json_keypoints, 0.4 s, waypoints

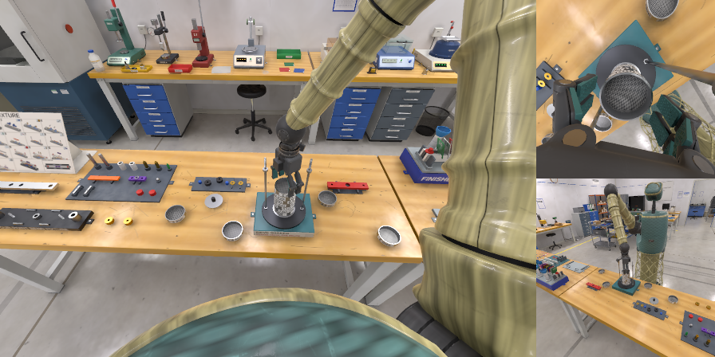R 618 -221 208, 0 0 -100, -96 -27 0, 93. Base. Head -15 46. Camera 128 -21 781, 67 -18 -72, -26 -97 0
{"arm": {"points": [618.4, -221.2, 328.3, 672.5, -205.5, 208.1, 563.2, -236.3, 208.5]}, "base": [0.0, 0.0, 0.000], "head": [-0.264, 0.806]}

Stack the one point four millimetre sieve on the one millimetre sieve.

{"arm": {"points": [615.7, -200.7, 470.5, 669.9, -185.0, 350.3, 560.6, -215.8, 350.7]}}
